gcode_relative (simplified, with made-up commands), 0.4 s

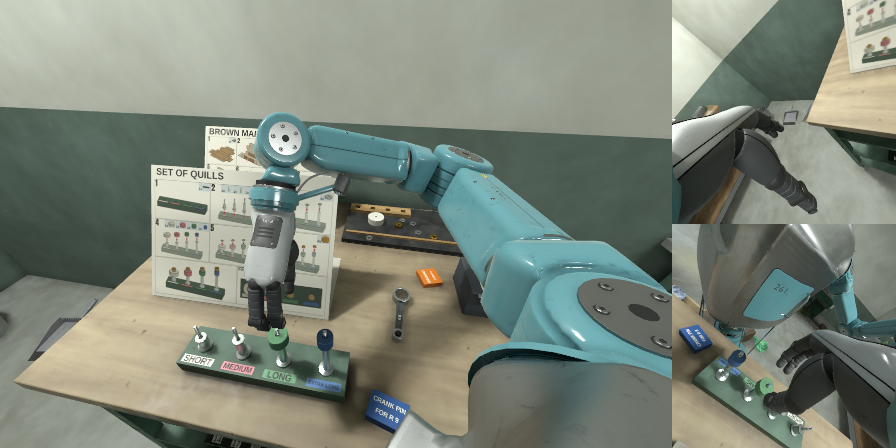R 372 -169 1000, 0 0 -100, -55 84 0, 42, tips 15 18 125, 24 75 125, 7 75 126. L 516 236 1000, 0 0 -100, -100 0 0, 96, tips 15 12 123, 21 -106 124, 4 -106 125. Base. Head -46 36. Camera 157 -62 1309, 56 -58 -59, -72 -70 0

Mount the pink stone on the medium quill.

T1 G91 G1 X3.9 Y-90.6 Z0.5 A-0.1 B0.2 C-3.6 S51.3
